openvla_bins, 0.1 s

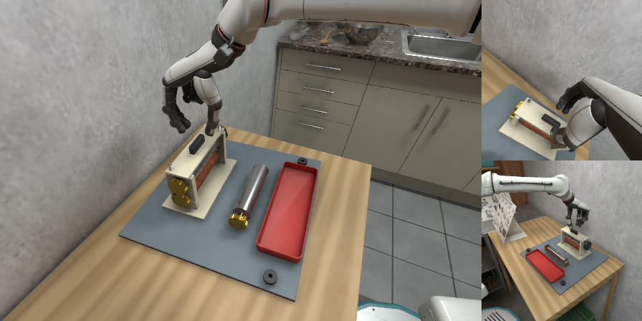R -104 -81 583, 1 75 66, -94 -22 26, 45, tips 21 34 177, 33 100 178, 9 100 178, -14 57 94, -31 56 85. Base. Camera 532, 0 -74 -67

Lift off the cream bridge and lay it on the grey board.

128 128 128 128 128 128 84 128 128 128 128 128 128 128 128 128 128 128 128 128 128 128 128 128 128
